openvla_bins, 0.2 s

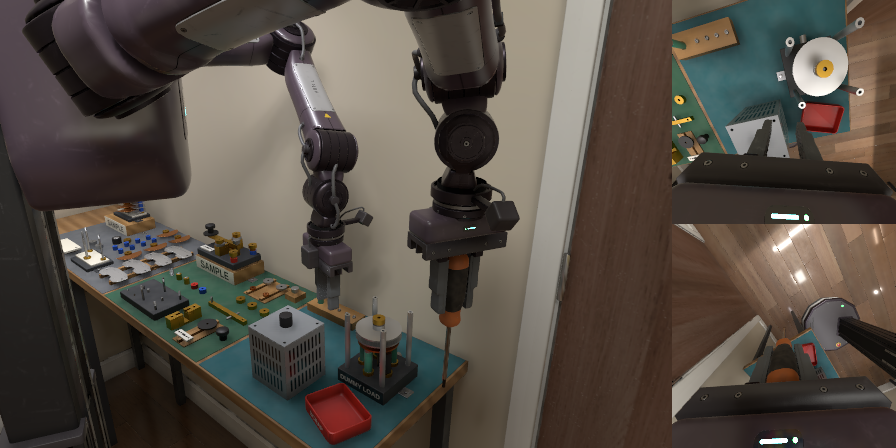R 148 96 623, 1 93 36, -94 13 -31, 29. L -16 141 934, 1 93 36, 49 31 -82, 34. Base. Camera 647, -1 -93 -36

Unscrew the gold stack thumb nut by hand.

128 128 128 128 128 128 1 145 129 128 129 204 158 79 128 128 128
